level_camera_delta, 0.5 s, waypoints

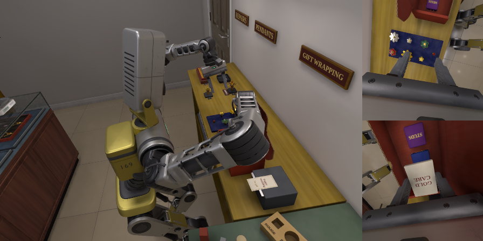R 165 617 623, 0 100 0, 100 0 10, 54. L 112 507 901, 19 95 -24, -98 17 -10, 55. Base. Camera 728, -9 60 80, 99 14 0

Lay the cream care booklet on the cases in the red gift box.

R500540500500500500491 L500500500
